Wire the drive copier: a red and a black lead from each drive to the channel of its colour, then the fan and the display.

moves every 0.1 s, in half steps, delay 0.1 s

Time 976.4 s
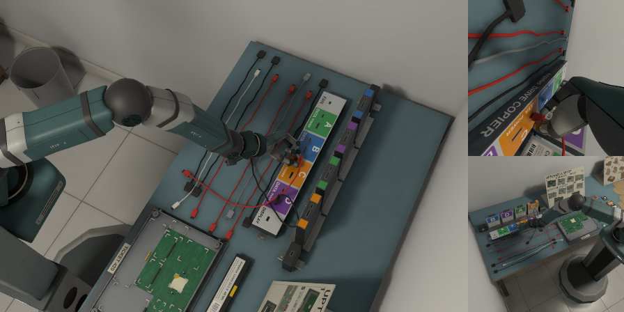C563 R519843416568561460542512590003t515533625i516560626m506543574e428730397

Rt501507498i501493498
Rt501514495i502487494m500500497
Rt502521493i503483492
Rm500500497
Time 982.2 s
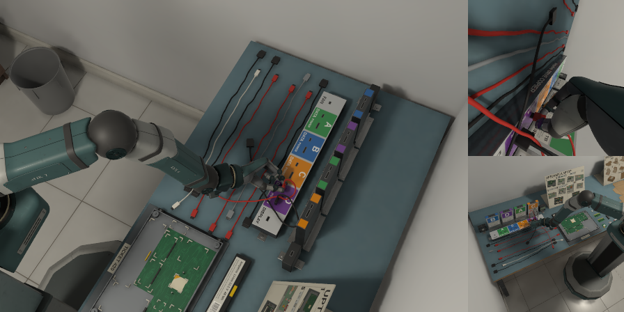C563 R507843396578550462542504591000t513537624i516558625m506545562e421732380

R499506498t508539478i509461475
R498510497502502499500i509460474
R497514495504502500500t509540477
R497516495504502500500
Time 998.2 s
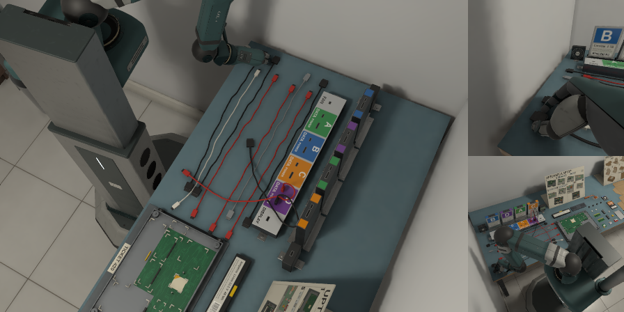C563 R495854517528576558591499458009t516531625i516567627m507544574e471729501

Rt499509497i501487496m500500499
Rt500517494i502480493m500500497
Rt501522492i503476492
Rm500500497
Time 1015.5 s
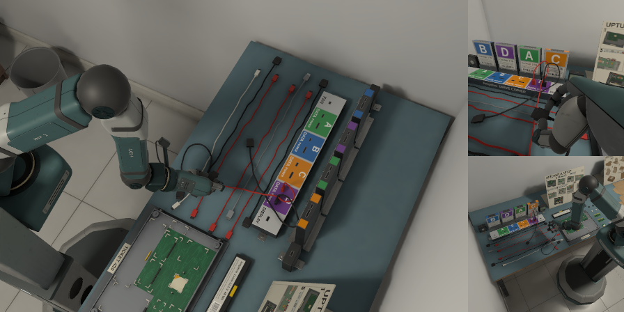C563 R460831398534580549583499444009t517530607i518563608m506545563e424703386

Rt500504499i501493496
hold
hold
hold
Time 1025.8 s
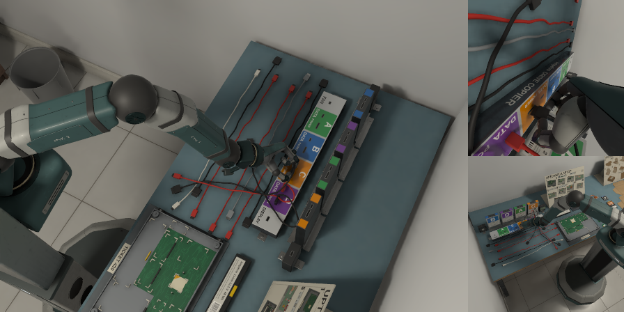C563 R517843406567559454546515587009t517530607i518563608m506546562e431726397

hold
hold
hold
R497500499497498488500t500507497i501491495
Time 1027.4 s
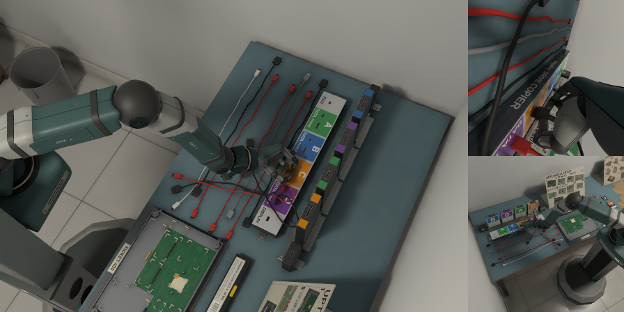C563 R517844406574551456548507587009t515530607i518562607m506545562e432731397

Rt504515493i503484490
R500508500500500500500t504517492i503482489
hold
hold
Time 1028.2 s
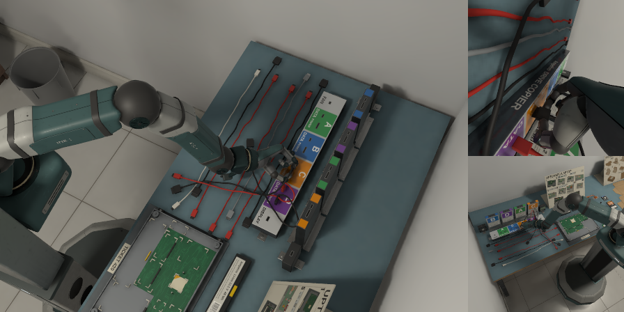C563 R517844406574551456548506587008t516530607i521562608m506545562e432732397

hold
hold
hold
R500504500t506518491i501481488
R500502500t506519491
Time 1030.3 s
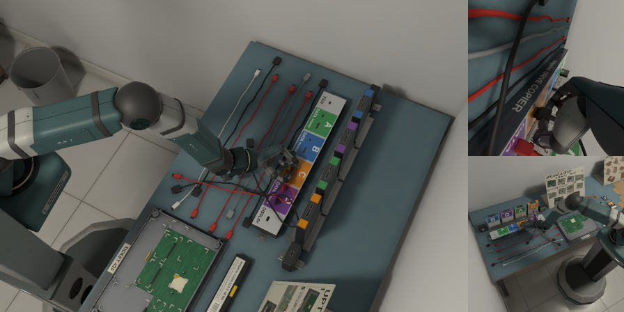C563 R517845406574550456549503587009t516529607i518562607m506545562e433733397

R499516498504502500500t507527485i506477483
R498518497506504499500t507527484i506476483
R498522497505502497500
R496526498503502498500
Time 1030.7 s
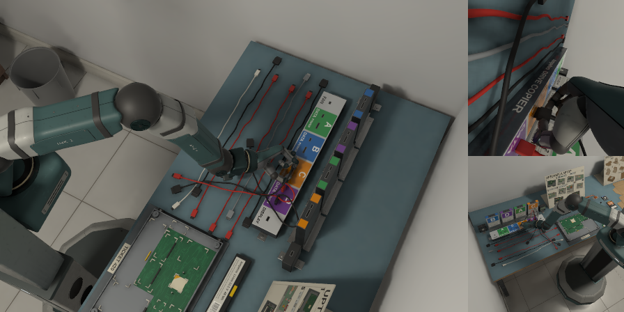C563 R517845406575551456550500586008t516530607i518562607m506545562e433734397

R496524498t505527483
hold
hold
hold
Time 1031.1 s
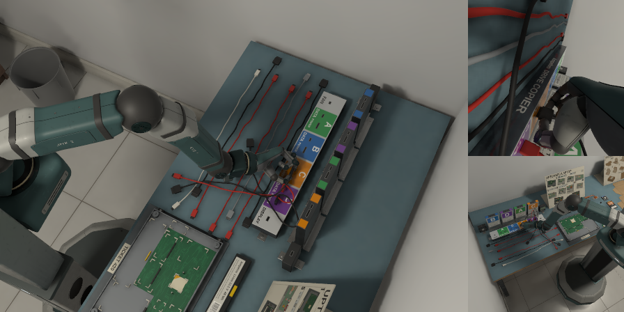C563 R517846405575550457551498586007t515531606i518562607m506545562e433735396

R496524500
R496528500
R496530500
R497532502
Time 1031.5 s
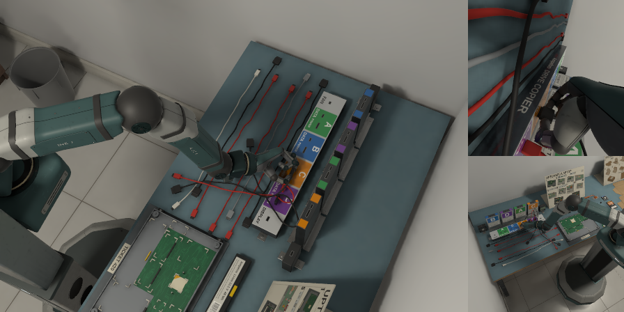C563 R517847405575550457551498586007t513532606i518563607m506545562e433736396

hold
Rt508523486i505475484
hold
hold
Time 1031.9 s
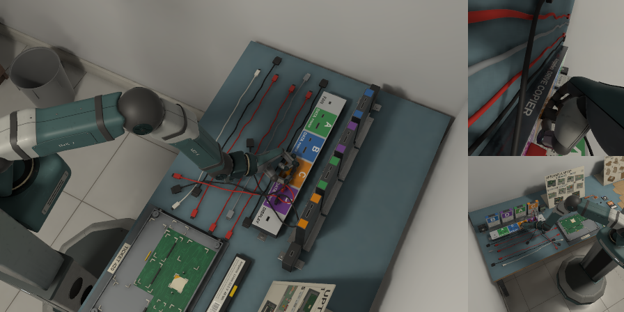C563 R518848405575550457551498586005t512533605i518562607m506545562e433737396

R494520499
hold
R494518499t508519490i504479488
R496514498t508515493i503482491m500501500
R496512498498500501500t507511495i502486493
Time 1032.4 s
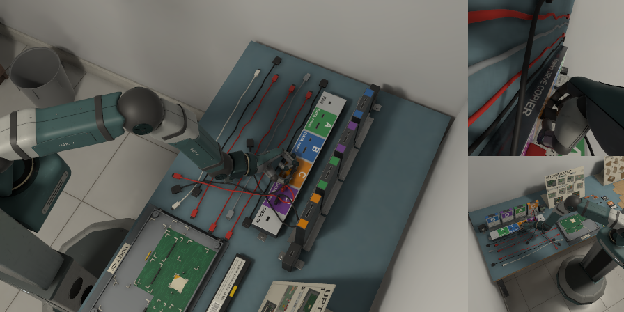C563 R517848406575550457551498586006t512533605i518563607m506545562e433737396

R498508497500500500500t507509496i503488495
R498504497t506508496i502489495
R500502496t506507497i502489495
R499504498499500498500t505506497i501490495
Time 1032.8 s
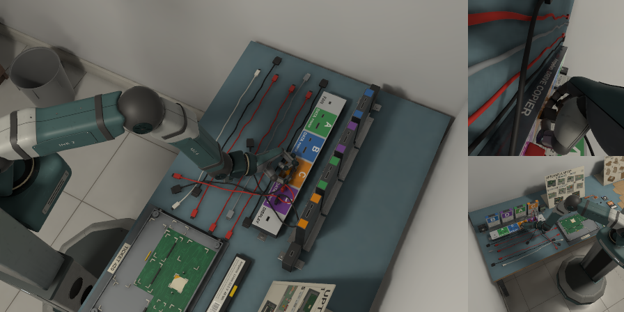C563 R517848406575550457551498586007t513532606i519563608m506546562e433736396

R499504498
Rt503506497i501491496m500499500
hold
hold
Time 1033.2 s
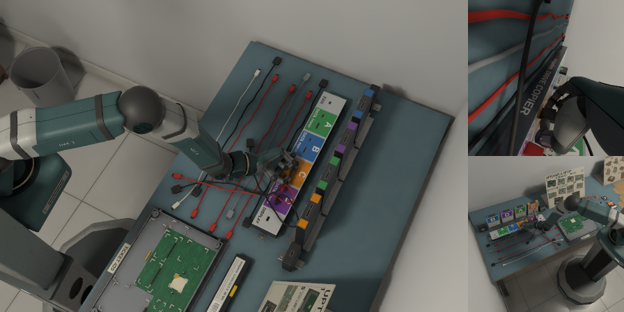C563 R517847405575550457551498586007t514532606i518563608m506545562e433736396

R499504498t502503499i501494498
R500502500t501501500i501499500m500501500
R500500500t500498500i500501500
R500498500t500496500i500504500
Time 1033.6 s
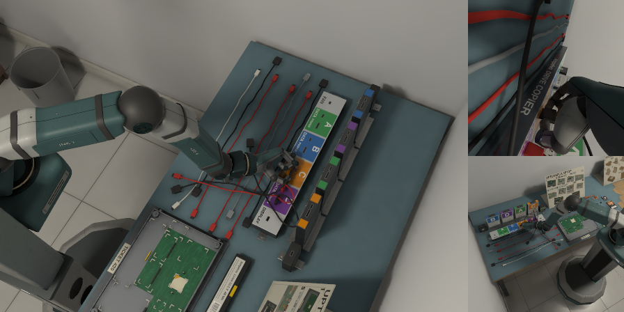C563 R517847406575550457551498586008t514531606i518564608m506545562e433736396

R500488500503502498500t500496500
R500478500507502496500t504504499i500495498m500498512
R500472500507502496500t505515494i503483492m500498509
R501474502507502496500t505524488i504476486m500499505
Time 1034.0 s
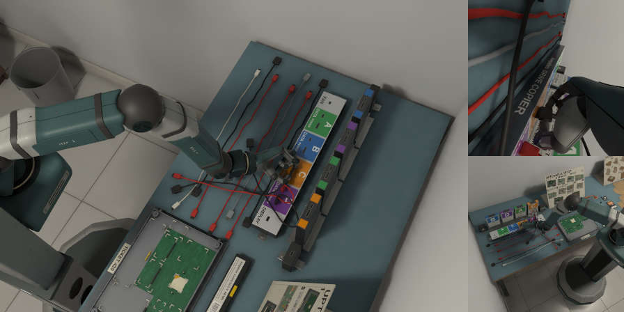C563 R517844406576550457552494585009t516530606i518565608m506544568e433733396

R501484502t503520490i503482490m500500497
Rt501516493i501487494m500500497
Rt501513494i499490496m500500497
R500502500i499490496m500500497
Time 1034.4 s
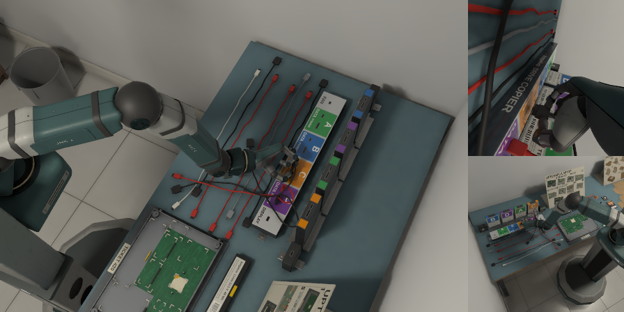C563 R518841406576550458552491585007t517531607i520563607m506544568e432732396

R499506498t502513493
R497510499m500500497
R496512498
R499512498
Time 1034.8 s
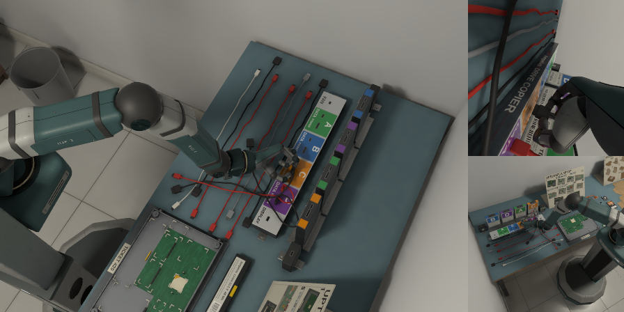C563 R517843406576550458552491585007t517531606i518563607m506544565e433733396

R499512498t501512494i502490495m500501498
R496512498
R496514498500500500500i502489495m500501499
R496514498t502515492i502485493
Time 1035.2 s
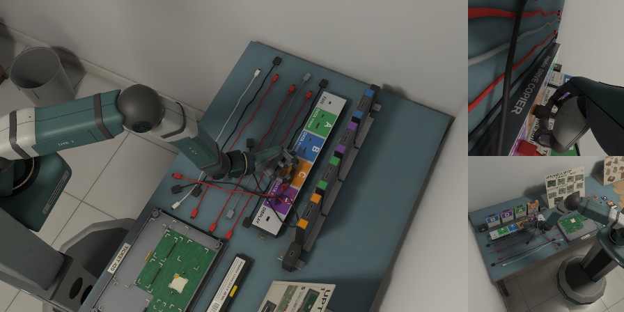C563 R517844405576549458553491585007t516532606i518564607m506545562e433735396

R496514498t504518490i503482490
R499510498500500500500t505521488i504480488
Rt506523487i505478487
Rt506525484i505476485
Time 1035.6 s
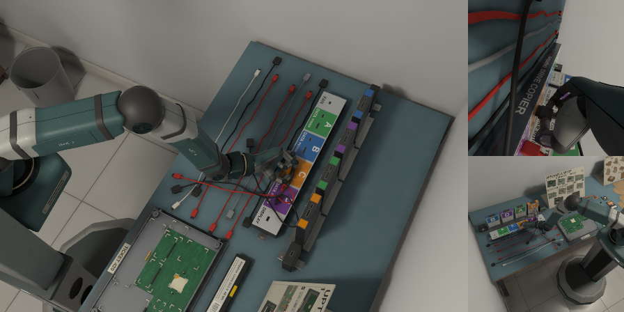C563 R517845405576549458553491584007t514532605i518564607m506545562e433736396

Ri505476486
Rt506524485i505478487
R498504501t505520488i503481490
R498502501t505518490i503483492
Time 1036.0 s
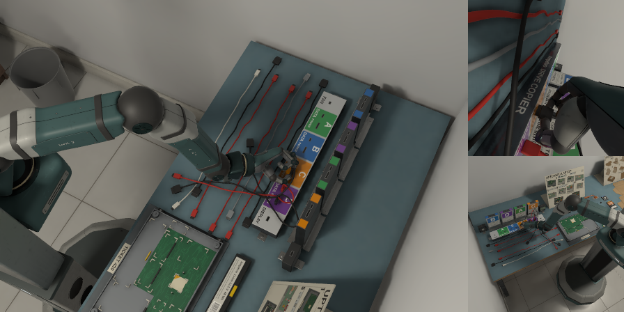C563 R517845405576549458553491584006t514532606i518564606m506545562e433736396

R500500500t505516491i503484493
R498500501499500498500t504515492i500486494
R497500499491496496500t503514492
R496500500484494493500i497487494
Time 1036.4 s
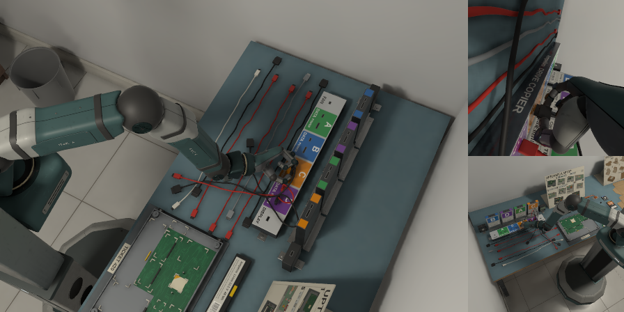C563 R517844405577548458553491585007t516532606i522564607m506545562e433735396

R498498501481492493500t502513493
R498498501481492493500t502509495i500491496
R500498500487494494500t501505497i501495498
hold
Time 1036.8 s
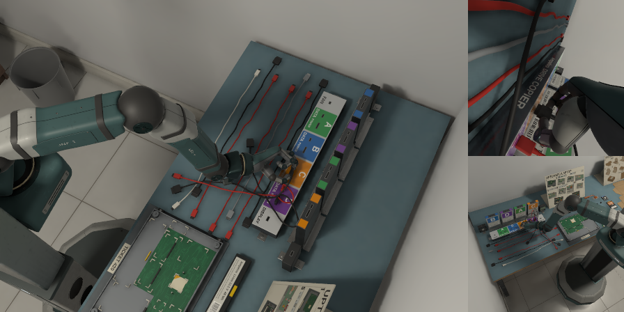C563 R517844405581539456548500588007t517532606i518564607m506545562e433737397

hold
Rt500505498i501494498
R500500500498500501500t500506498i501493498
R501500502485494502500t500507497i501492497
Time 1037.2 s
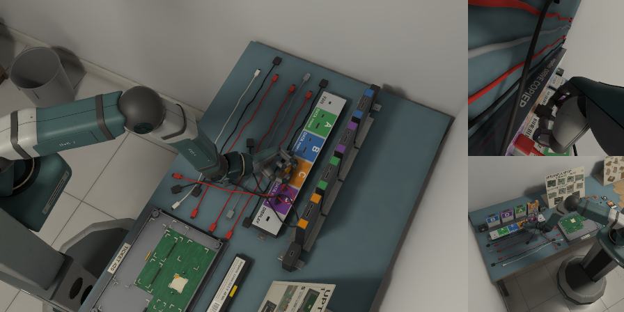C563 R517844405582538456547501588008t517531605i518565608m506545562e433737397

R502500503473490502500t500508497
R502502503479492501500i501492497
R501504502
hold
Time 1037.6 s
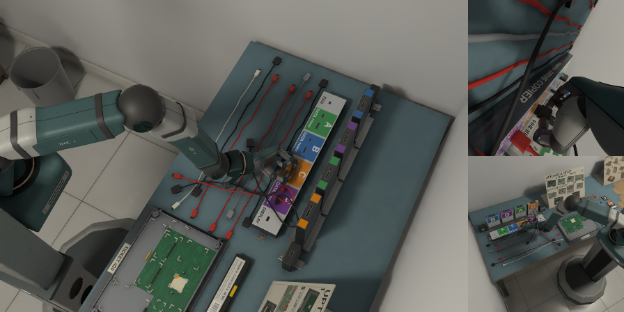C563 R517844406583533455543513589008t517531606i518564608m506545562e433736397

R501504502
R500504504
R500504504
R499508503505502497500t502510496i502490496
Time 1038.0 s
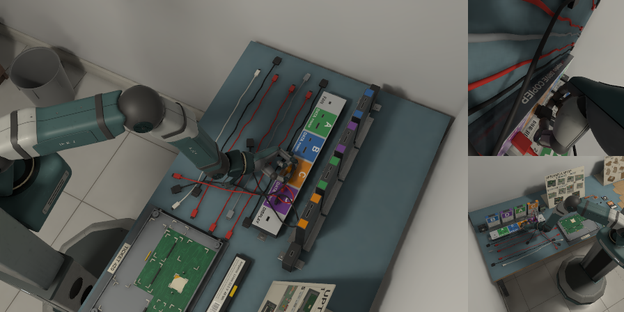C563 R518844406583533456543513590008t516531606i518564608m506545562e433737397

R499512498510504496500t502512495i502489495
R499512498508502497500t503514494i502487494
Rt504515493i503486493
Rt504517492i503484492
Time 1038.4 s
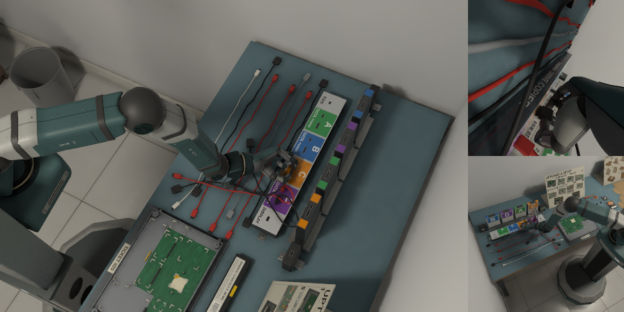C563 R517845406584533456544508589008t514531606i518563608m506545562e433739397

R498506501500500500500t504518491i503484491
hold
hold
R500506500508502502500t505520489i504481490
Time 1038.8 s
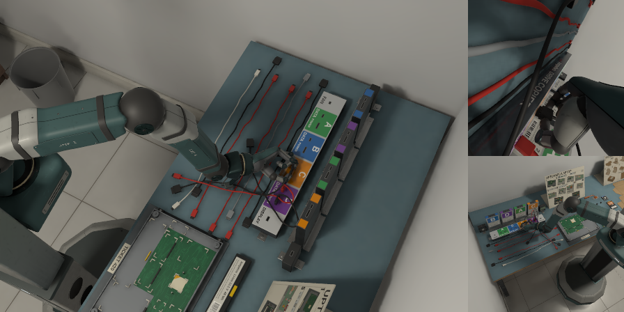C563 R517845406584533456544507589007t514531606i518563608m506545562e433739397

R500508500514506503500t506523487i505479487
R500510500515506502500i505478487
R498512501514504500500t506524486
R498516501513504502500
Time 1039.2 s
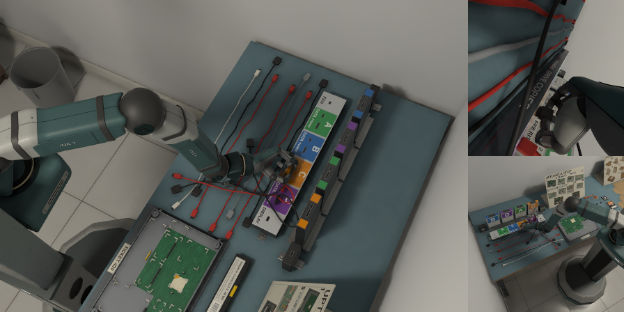C563 R517845406582537456547500588007t514531606i518563607m506545562e433739397

R498518501510504501500
R498518501506502501500
hold
hold
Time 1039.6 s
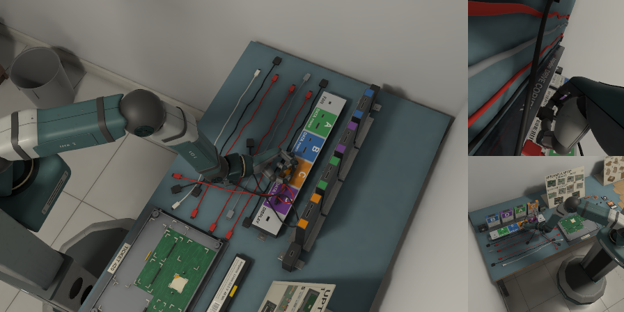C563 R517846405581540457549494587007t512532606i518563608m506545562e433740397

hold
R498516501502500503500t508525485i505476484
R498518501503502505500t509525485
R496520500504502507500
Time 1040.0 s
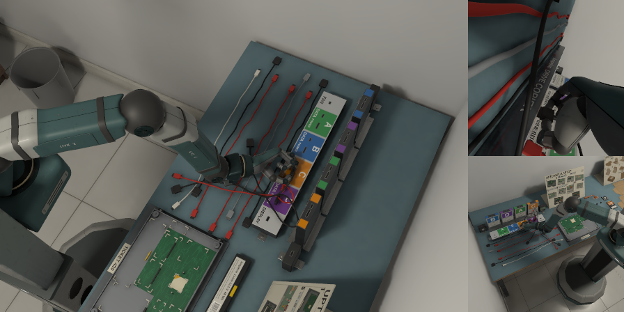C563 R517846405580541457550494587007t512532605i518563608m506545562e433739396

R496520500504502507500
hold
hold
R495516503500500507500
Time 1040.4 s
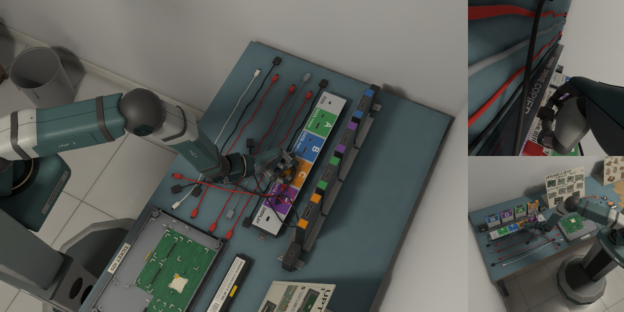C563 R517846405579545457551493586006t511533605i518563608m506545562e433738396

R495510503499500510500t509523487i504478486
R498506504498500513500t508521488i504479487
R499504506498498513500t508521489
R497504507498498508500t507520489i503480488
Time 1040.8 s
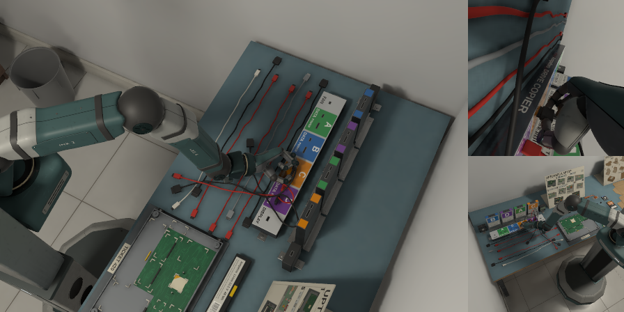C563 R517846405575550457552497586007t512532606i518563608m506545562e433735396

Ri504481489
R496508505500500500500t506520489
R495512503502500499500
Ri504482489
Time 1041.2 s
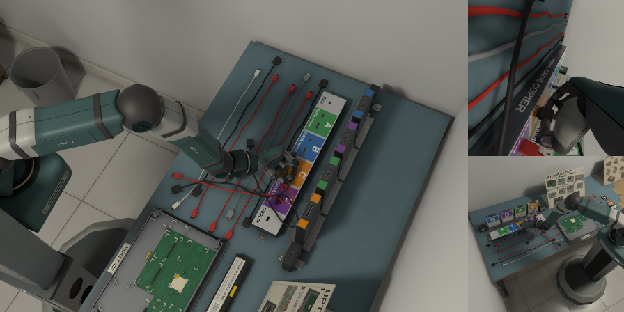C563 R517846405574551457551498586007t513532606i518563608m506545562e433735396

R497510502503500501500t507519489
hold
hold
R498508504499498498500
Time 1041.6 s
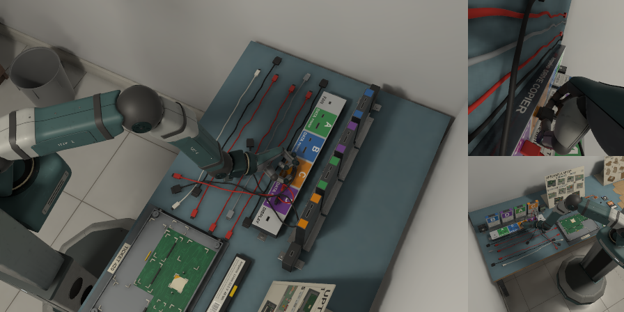C563 R517846405574551457552497585007t512532606i518563608m506545562e433735396

R499504503
R501504502498498497500
R501504502497498495500
R501508502
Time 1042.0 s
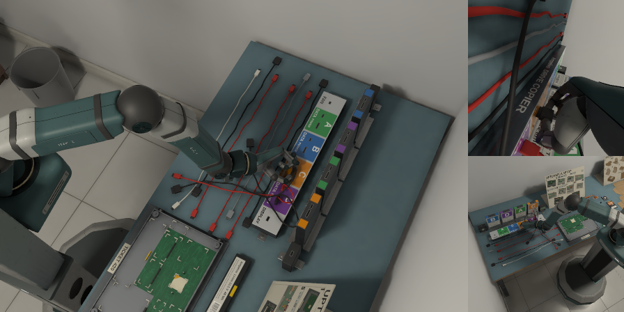C563 R518846405576549457551497586007t513532606i518563607m506545562e433736396

R501510502
R501510502
hold
hold
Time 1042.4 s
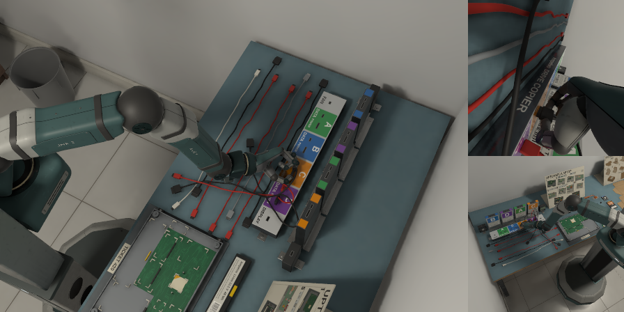C563 R518846405576548457551497586007t513532606i518563607m506545562e433736396

R499512503499500498500t507524486i505478487
R499516503498498497500t507525485i505477486
R499518503497498495500i505477485
R498518501497498495500t507524485
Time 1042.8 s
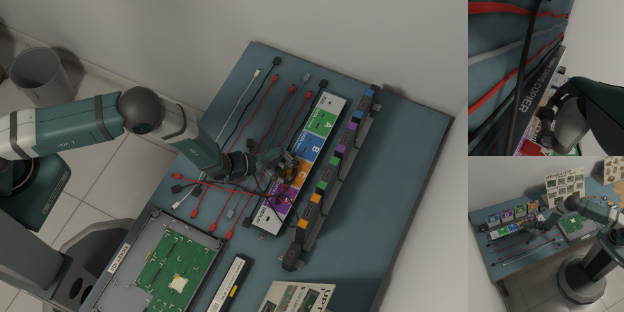C563 R518846405578546457550497586006t512533605i518563607m506545562e433738396

hold
Rt509523488
hold
hold
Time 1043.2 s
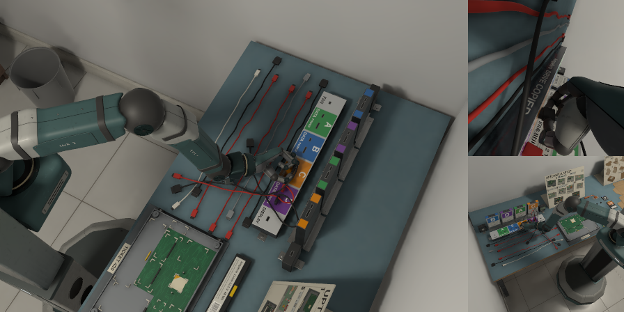C563 R518847406579544457550497587005t510534604i518563607m506545562e433739397

hold
R497512499500500500500t510519491i504480488
R499508498t509515494i503483491m500501499
R499506498t508511496i502486493
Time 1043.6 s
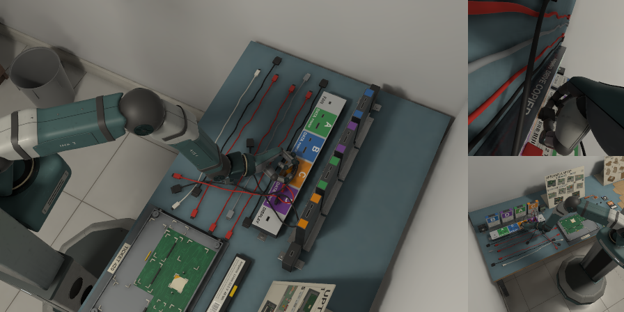C563 R518846406579544457550496587005t510534604i518563607m506545562e433739397

R500504500t508507498i502490496
R500504500497500507500t507506498i502492496
R500504500496498512500t506505498i501493497
R500504500495498515500t505504498i501494497m500499501
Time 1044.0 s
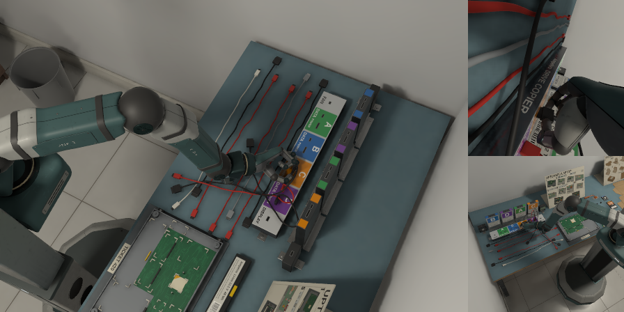C563 R518846406577546456549500587007t512532606i518564608m506546562e433736397

R498506501493498516500t504504499
R498504501494498518500t504503499i501495498
R498504501496500517500
R498504501497500511500
